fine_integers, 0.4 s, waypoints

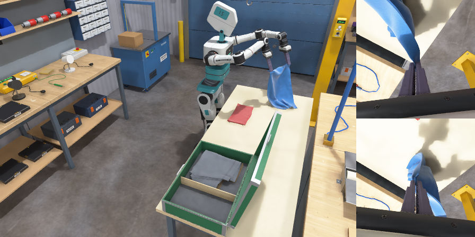R 546 -69 339, 37 0 -93, -41 90 -16, 4. L 660 128 339, 38 0 -92, -57 79 -24, 4. Base. Camera 842 -2290 1319, -40 72 -57, 89 46 -4
54634,-6850,33912,-6309,26915,-1195,402,66042,12812,33918,-9018,26125,-1850,370,0,0,0

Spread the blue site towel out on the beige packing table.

55434,-8755,38466,-6471,26647,-1378,0,63766,12813,38502,-11399,25154,-2407,0,-1,-2,3
